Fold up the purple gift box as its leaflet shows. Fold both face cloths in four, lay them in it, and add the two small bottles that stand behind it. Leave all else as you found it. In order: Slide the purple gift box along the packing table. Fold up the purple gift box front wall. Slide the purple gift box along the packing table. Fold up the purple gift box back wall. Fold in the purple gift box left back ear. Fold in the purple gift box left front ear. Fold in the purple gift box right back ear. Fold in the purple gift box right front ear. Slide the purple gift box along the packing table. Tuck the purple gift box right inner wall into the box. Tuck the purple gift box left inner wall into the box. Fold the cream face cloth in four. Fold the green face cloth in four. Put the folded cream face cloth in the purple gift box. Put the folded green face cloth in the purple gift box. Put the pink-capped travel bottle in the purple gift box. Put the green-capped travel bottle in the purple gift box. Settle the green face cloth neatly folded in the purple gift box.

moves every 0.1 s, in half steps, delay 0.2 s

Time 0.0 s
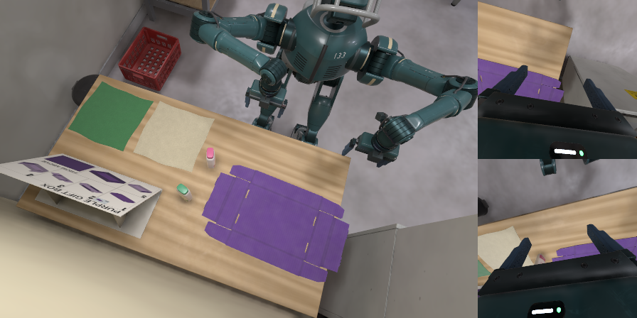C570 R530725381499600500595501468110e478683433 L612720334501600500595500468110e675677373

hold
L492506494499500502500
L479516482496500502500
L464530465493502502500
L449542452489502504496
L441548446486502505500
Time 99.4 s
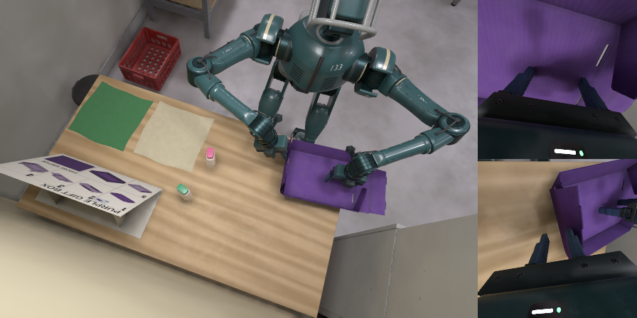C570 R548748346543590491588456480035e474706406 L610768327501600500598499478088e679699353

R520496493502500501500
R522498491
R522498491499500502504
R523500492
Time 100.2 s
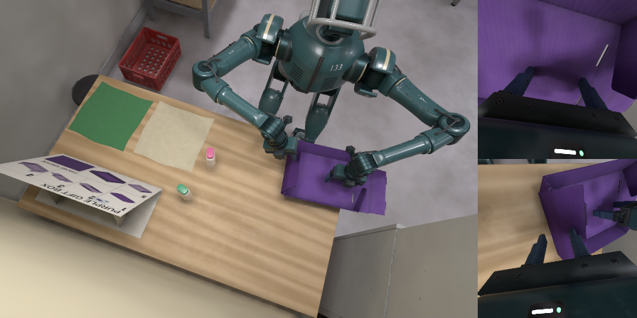C570 R556748344541591491589458480044e479704401 L610768327501600500598499478088e679699353

R517518490
R514522491
R510526490 L502528501
R508530489502502504500
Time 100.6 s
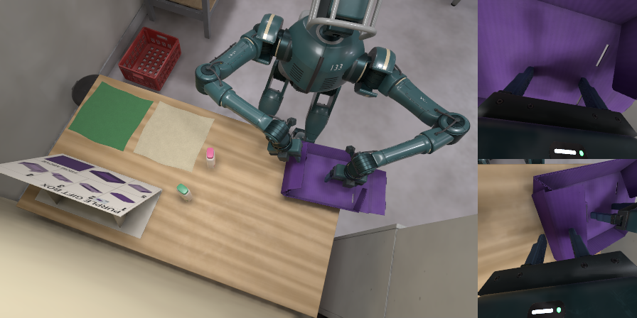C570 R560750343542591491588457481044e482705398 L610768327501600499598499478088e679699353

R503532490502502507497
R500530490503502512500
R496530492505502516500
R493530492504502518500
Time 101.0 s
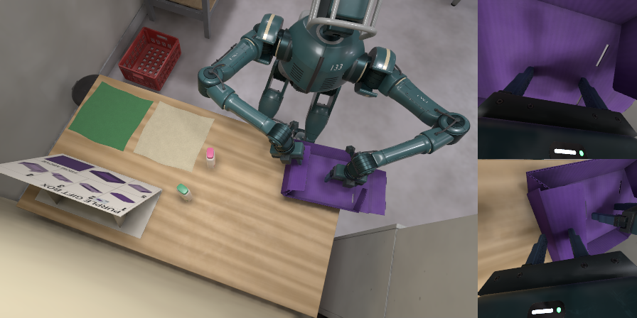C570 R562754342540591491589459480042e484706396 L610768327500600499598499478088e679699353

R493532492504502515500
R493532492504502511500
hold
L502530501
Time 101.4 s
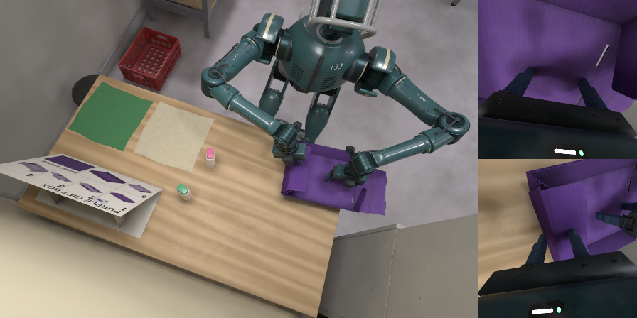C570 R562754342533594492592466480042e487704394 L610768327500600499598499478088e679699353

R493532492
hold
hold
R495524494502502501500
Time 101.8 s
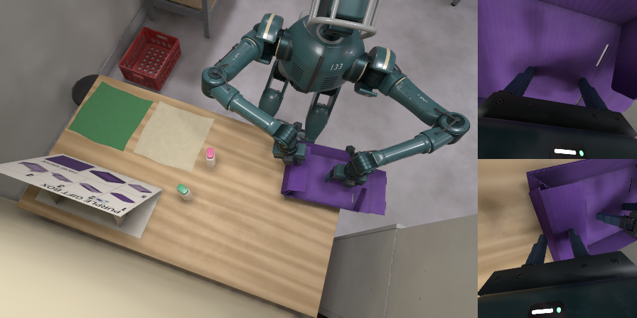C570 R562754342533594492592466480042e487704394 L610768327500600499598499478088e679699353

R494514495500502493500
R491502498500502490503e482502514
R489486502498502489500
R484478505 L502528501
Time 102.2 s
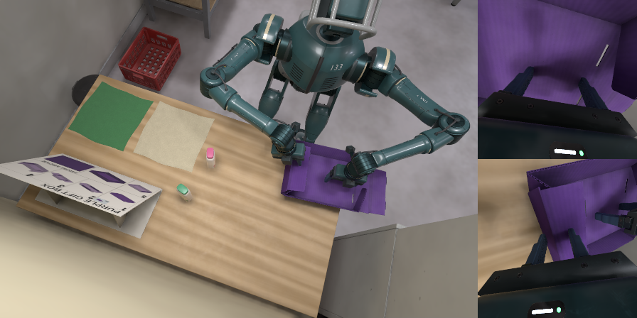C570 R562754342538592492590461480042e485706395 L610768327500600499598499478088e679699353

R481478506501500498503
R477480508 L502526501
R471484508
R467494508
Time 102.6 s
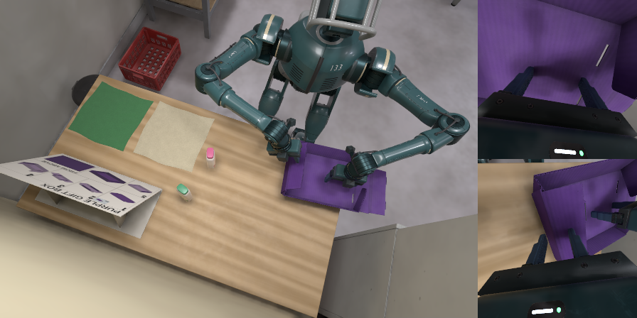C570 R558749343542590491588457480043e481704398 L610768327501600500598499478088e679699353

R466500505
R466506505500500500500
R466510505
R469510504 L502528501
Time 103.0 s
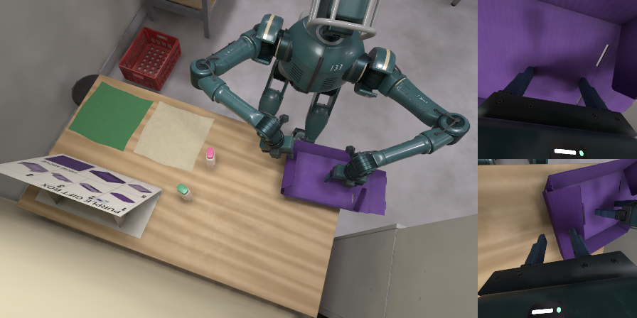C570 R551747345542591491588458480044e477704402 L610768327501600500598499478088e679699353

R473510502500500497500
R479508502
R486508499
hold
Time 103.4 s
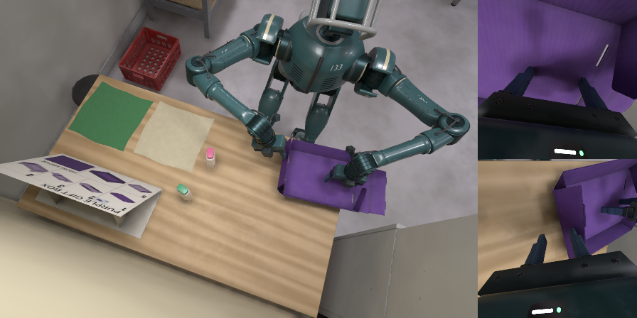C570 R545749347543590490588456480044e473706407 L610768327501600499598499478088e679699353

hold
R500502497
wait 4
R501504496
hold
hold
R500502497
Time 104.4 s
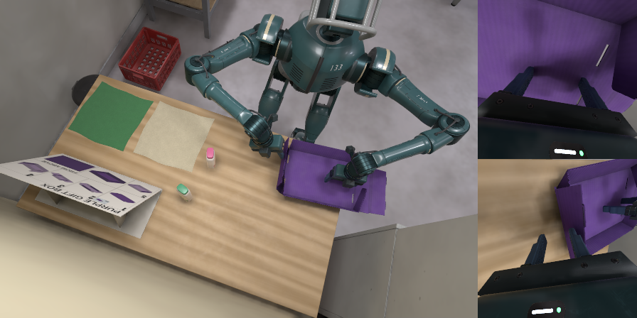C570 R544749347543590490588456480044e472707408 L610768327500600499598499478088e679699353

hold
R497502498 L502526501
R494502498 L499524502
R490502500 L492524504
R486502499 L485524504
R479502502 L478524506
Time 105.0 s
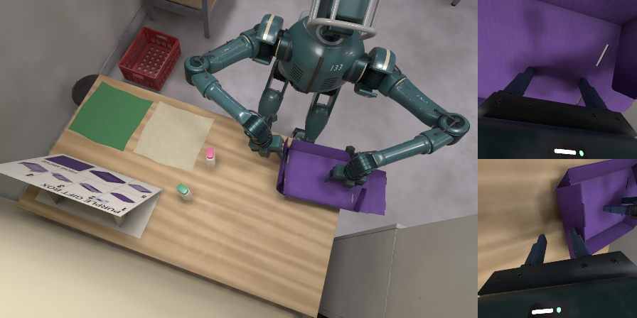C570 R543749347543590491588456480044e472707408 L610768327501600500598499478088e679699353

R473502502 L472524507
R469502502 L467524508
R466502502 L464526508
R466502502e486496522 L464526508
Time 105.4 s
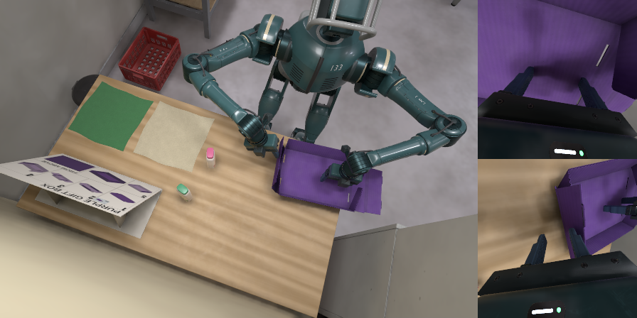C570 R538749348543590491588456480044e469708411 L604768327501600499598499478088e674698351

R466502502 L464526508501500496503
R466502502 L464526508501500496503
R466502502 L466526509501500496503
R469504502 L468528509
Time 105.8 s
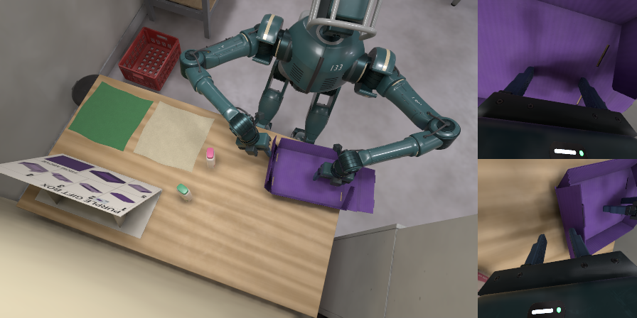C570 R532749348543590491588456480044e467707415 L598768328501600499598499478089e669698349

R473502502 L472528507e464498488
R479502502 L478528506
R486502499 L484528505
R491504498 L489528504
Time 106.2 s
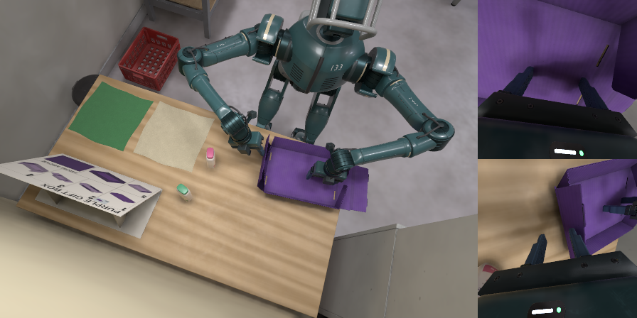C570 R525749349543590491588456480044e464708419 L591768329501600499598499478089e662696347

hold
hold
hold
L496514505
L494496505502500497500
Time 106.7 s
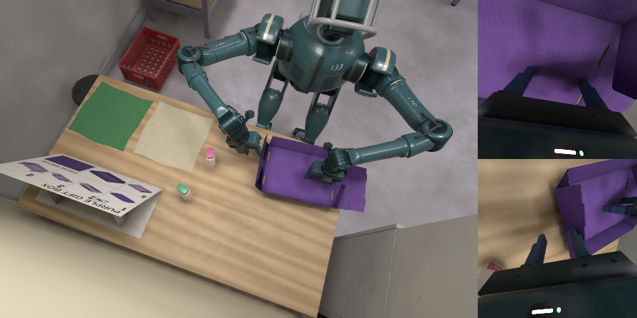C570 R524749350543590491588456480044e464708419 L590768329501600499598499478090e661696346

L492470507501496498500
L492444507500490500500
L496436505500480500500
L502438501500468500500
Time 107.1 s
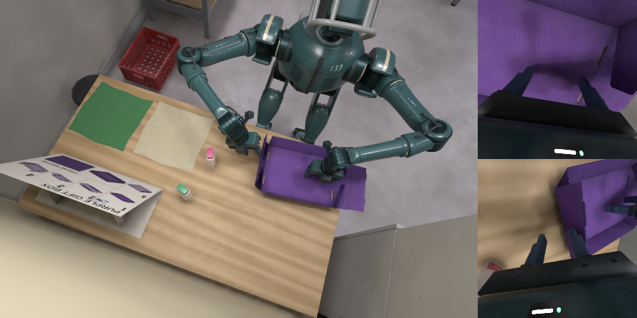C570 R524750349543590491588456480044e464708419 L589764330501600500598499480091e660695346

L504442498500462500500
L504446498500462500500e503470512
L510462497500464500500e506476512
L515478496501464498500e510486510
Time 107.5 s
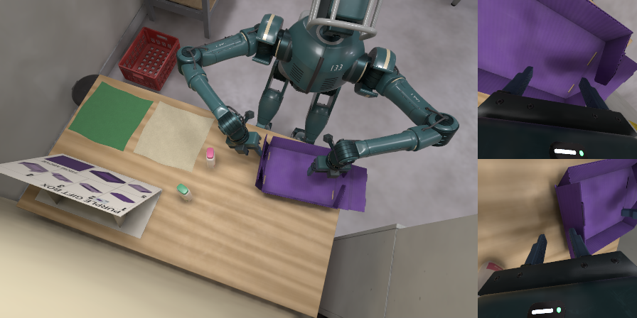C570 R524750349543590491588456480044e464708419 L589750331501600500600499503091e661690348

L519490494501462498500e514492508
L520498493500462500500e517496508
L522500494500462500500e520498507
L522500497500464500500e520498507
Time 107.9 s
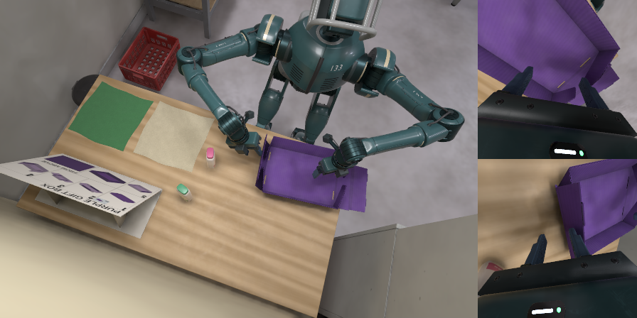C570 R524750349543590491588456480044e464708419 L592746330501600501595499530091e663686351

L522500497500464500500e518496509
L522502494500464500500
L520500493500464500500
L521498496500462500500
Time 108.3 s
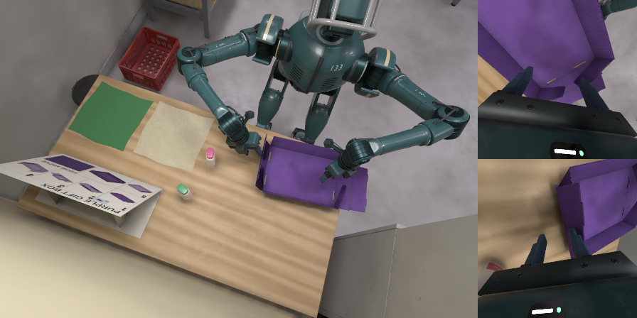C570 R524750349543590491588456480044e464708419 L597746329501600501584499555091e667685352

L522500497500462500500
L524500495500464500500
L522502494500464500500
L519502494500464500503
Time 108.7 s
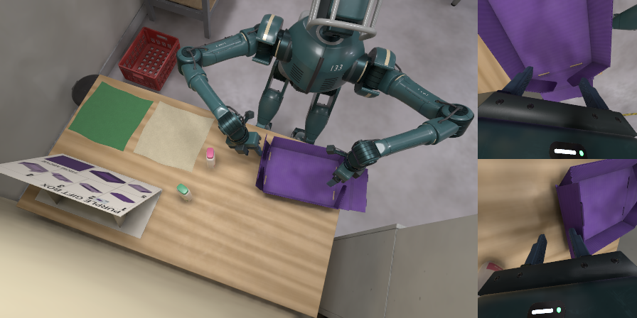C570 R524750349543590491588456480044e464708419 L602746328500600501565499576091e671685354

L519506494500464500500
L521508496500464497500e511494508
L518508496501466498500
L515506496500470500500
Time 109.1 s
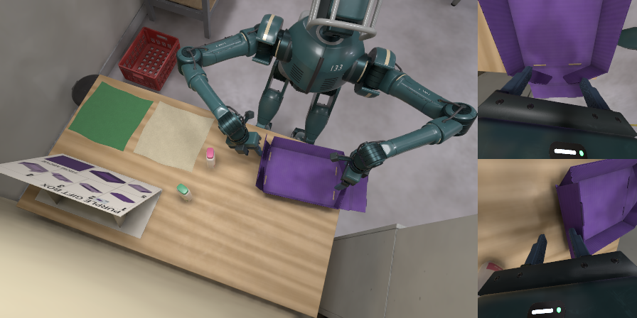C570 R524750349543590491588456480044e464708419 L606747327500600501543499590094e674686356

L512506497500478500500
L508504499500486500500
L504502498500492500500
hold
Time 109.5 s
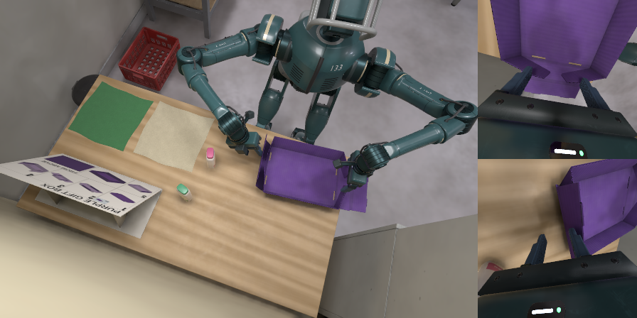C570 R524750349543590491588456480044e464708419 L609748326501600501523499597094e677686357

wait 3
L499500502
L500498503
L500498503
hold
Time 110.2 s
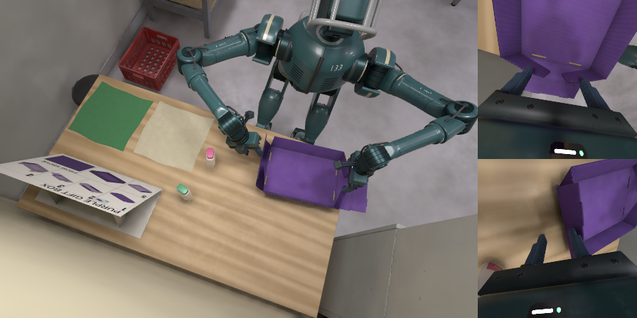C570 R524750349543590491588456480044e464708419 L609748326501600501522499598094e677686357

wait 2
L504502498
L508504499497500500500
L510506497
L510506497
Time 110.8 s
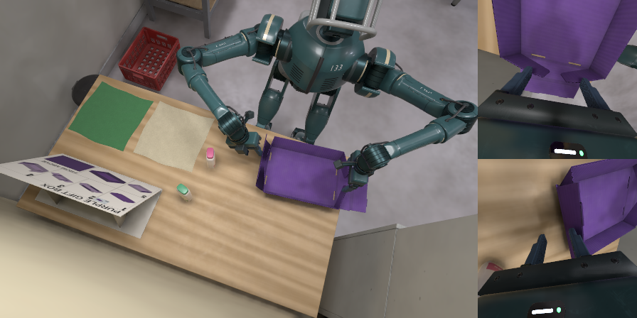C570 R524750349543590491588456480044e464708419 L610748326501600501522499598094e678686358

L508506496
L506508499
L501510498500500500495
L500512500
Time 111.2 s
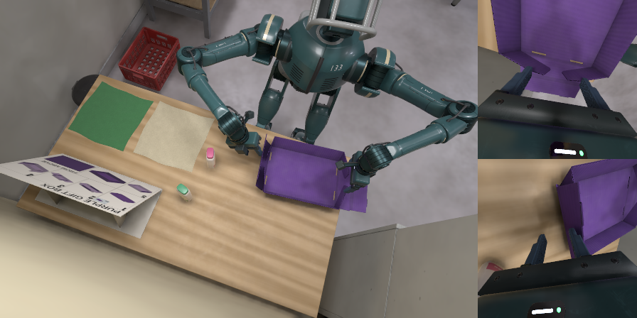C570 R524750349543590491588456480044e464708419 L612749326500600500522500598094e679687358

L497510500500500500492
L496510502
L497508500500500500496
L497512500
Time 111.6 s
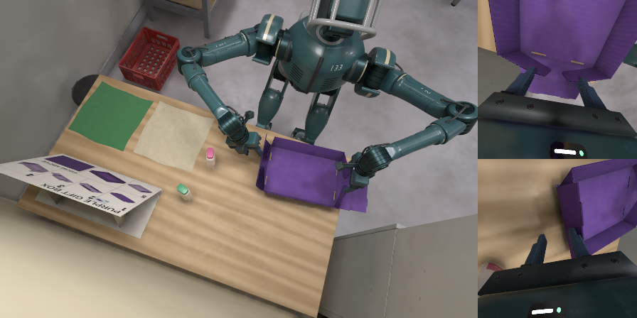C570 R524750349543590491588456480044e464708419 L612751326500600500522500598083e679688358

L497512500500500500495
L500500500
hold
hold
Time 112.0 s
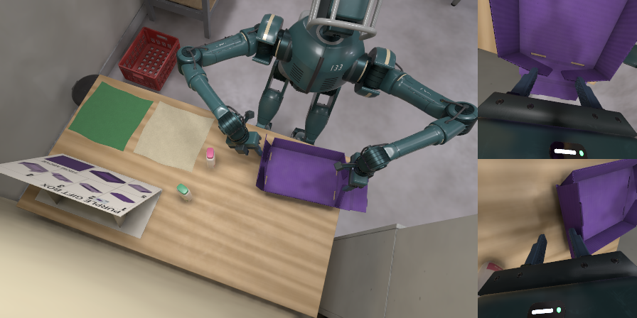C570 R524750349543590491588456480044e464708419 L611752326501600500522500598072e678688357

hold
hold
hold
L500504500499500502497
L499506502500500503493
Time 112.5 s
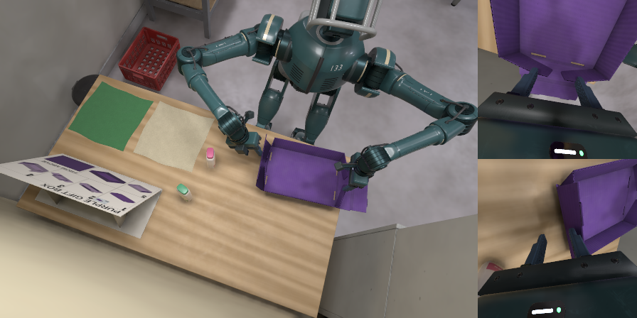C570 R524750349543590491588456480044e464708419 L611751326501600500522500598073e679688357

L499508502
L499510502500500500496
L497512500
L496512502501500498497
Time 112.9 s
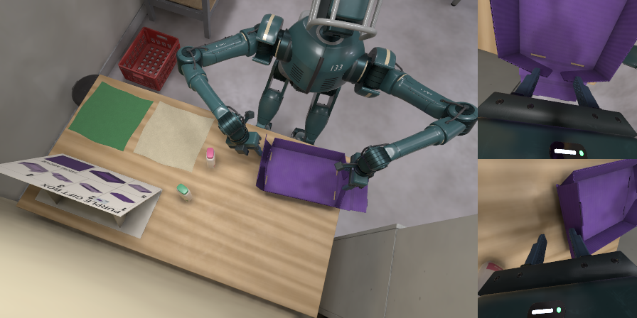C570 R524750349543590491588456480044e464708419 L611752326499600500522500598062e679688357

L496516502
L497516500
L499518502
L499520502
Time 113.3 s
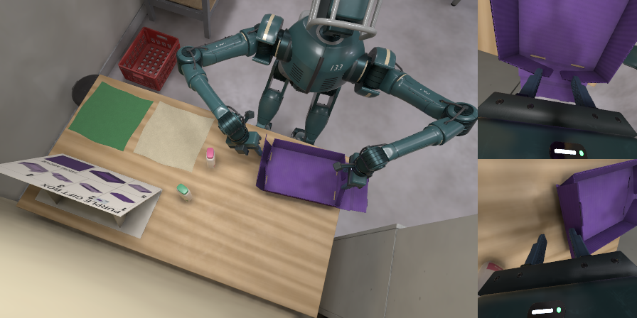C570 R524750349543590491588456480044e464708419 L611753326500600499522501598057e678688357

L498522503
L496524502
hold
hold
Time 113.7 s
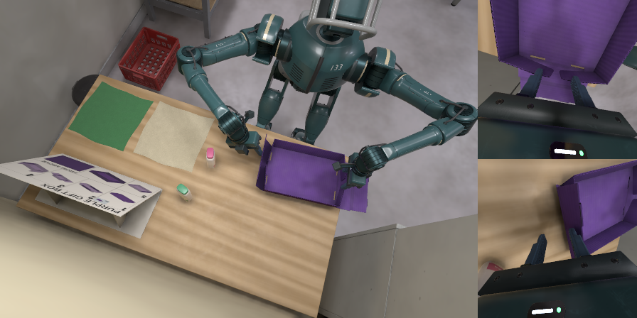C570 R524750350543590491588456480044e464708419 L610753326500600499522501598056e678688357

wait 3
R504500495
R510498493
R517496490500500503500
R520496490
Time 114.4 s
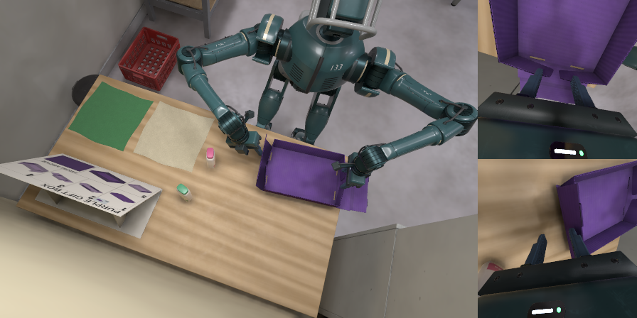C570 R524750349543590491588456480044e464708419 L610753326500600499522501598056e678688357

R523496490
R523496490
R526496489
R524498491
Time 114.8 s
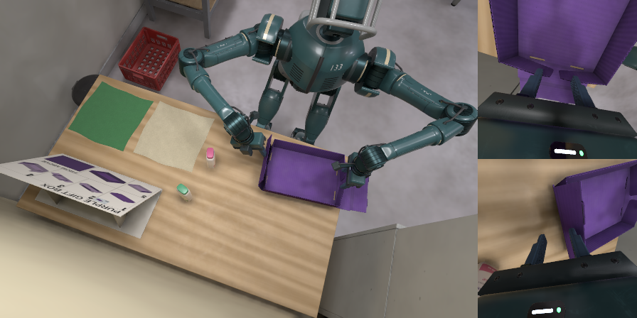C570 R528748348542590491588457480044e466707416 L610753326500600499522501598056e678688356

R526498492
R526500492
R526500492
R524504491
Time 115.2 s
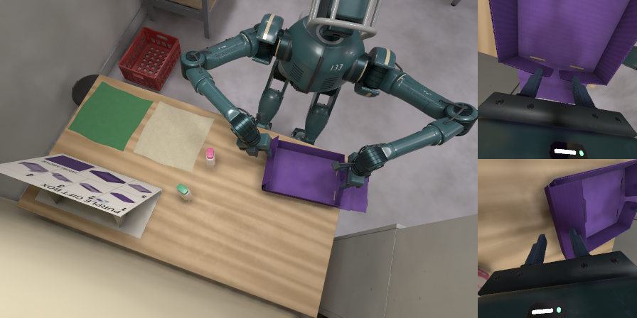C570 R533748347542591491588457480044e469707412 L610753326500600499522501598056e678688356

R523508490
R521514488500500500503
R518518489
R516520489
